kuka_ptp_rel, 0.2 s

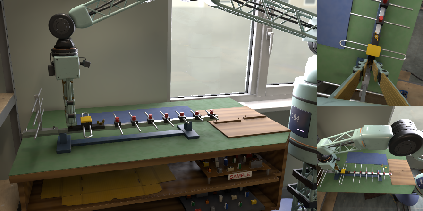R joints 3 68 45 0 67 171, 1097 -57 908, 0 0 -100, -11 99 0, 22. Torso joints 157. Base. Camera 1041 1078 1293, -23 -93 -29, -97 24 0

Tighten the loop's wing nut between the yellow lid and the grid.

PTP_REL {A1 0.00, A2 -0.33, A3 -0.22, A4 0.00, A5 0.56, A6 -2.49}
